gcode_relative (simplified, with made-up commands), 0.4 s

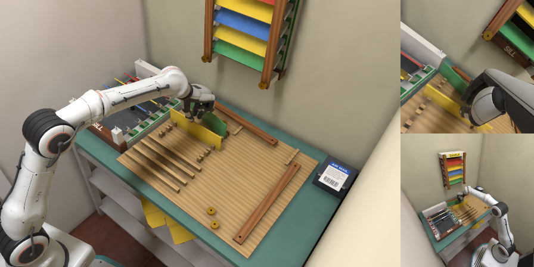R 755 -216 125, 0 0 -100, 97 -25 0, 13, tips 21 50 176, 33 83 178, 9 83 178, -14 57 93, -30 56 85. Base. Camera -129 -638 1034, 64 28 -72, 42 -91 2

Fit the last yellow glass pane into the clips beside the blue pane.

G91 G1 X-1.5 Y-1.4 Z-32.8 A0.0 B0.0 C0.0 S13.2
